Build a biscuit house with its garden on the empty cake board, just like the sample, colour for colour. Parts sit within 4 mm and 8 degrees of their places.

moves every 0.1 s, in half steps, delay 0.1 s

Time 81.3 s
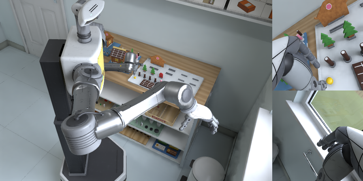C544 R569693403500600500600500503104t509490633i525612635m507613635r489613631e465650361 L510799619500600500475500403018t515473634i517425635m507453580r489456571e418770604

L494548503e484496498
L497544503
L497534503
L497522500
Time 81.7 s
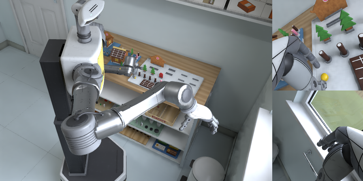C544 R569693403500600500600500503104t509490633i525612635m507613635r489613631e465650361 L509809620500600500475500403018t515473634i517425635m507453580r489456571e416770603

L499510501
hold
Li500499500
Lt500495499i500504499m500500499r500500499
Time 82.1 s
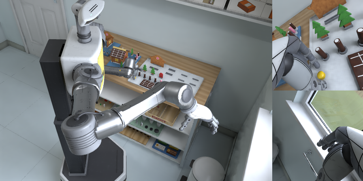C544 R569693403500600500600500503104t509490633i525612635m507613635r489613631e465650361 L509812620501600500475500403018t515473634i517425635m507453580r489456571e415770602

Lt501491498i501508498m500500496r500500497
Lt501490498i501510498
Lt500495499i500505499m500500497r500500497
Lt499505502i499495502m500500504r500500503
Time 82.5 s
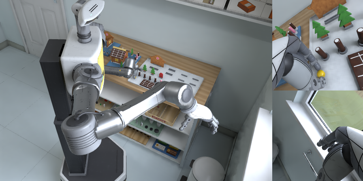C544 R569693403500600500600500503104t509490633i525612635m507613635r489613631e465650361 L509812620501600500475500403005t516465632i518433633m507453576r489456568e415770602

Lt499505502m500500504r500500503
Lt500499500i500501500m500500502r500500501
Lt501490498i501509498m500500496r500500497
Lt501490498i501510498m500500496
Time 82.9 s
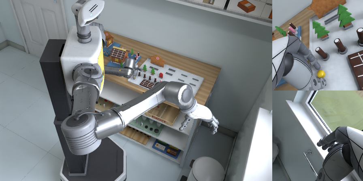C544 R569693403500600500600500503104t509490633i525612635m507613635r489613631e465650361 L509812620501600500475500403009t516467633i517431634m507453579r489456570e415770602

Lt500493498m500500497r500500497
Lt500494498i501507498m500500497r500500497
L497494500t500493498m500500497r500500497
L497484500t500493498m500500497r500499497
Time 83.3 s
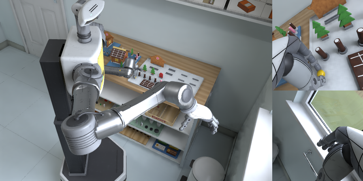C544 R569693403500600500600500503104t509490633i525612635m507613635r489613631e465650361 L509811620501600500475500403003t516463633i517434634m507453574r489456566e415770602

L499470501t500493498m500500497r500499497
L499454501t500493498m500500497r500499497
L499450501t500493498m500500497e512498513
L500456503t500493498m500499498r500499498
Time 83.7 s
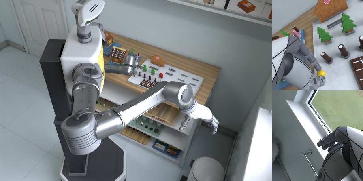C544 R569693403500600500600500503104t509490633i525612635m507613635r489613631e465650361 L509804619501600500475500403003t516463633i518435634m507453570r489455562e416770602

L500470503t500493498m500499498
L499486501t500493498m500498499r500499499
Lt500493498
Lt500493498r500499500
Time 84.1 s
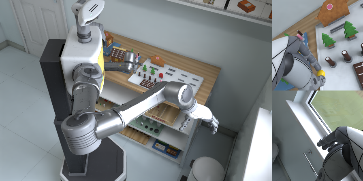C544 R569693403500600500600500503104t509490633i525612635m507613635r489613631e465650361 L509799620501600500475500403004t516463633i518435634m507451568r489453560e417769604

Lt500493498
Lt500493498
L497496503t500493498
L491476508t500493498
L482454519506496500500t500493498
L462450538514490498500t500493498
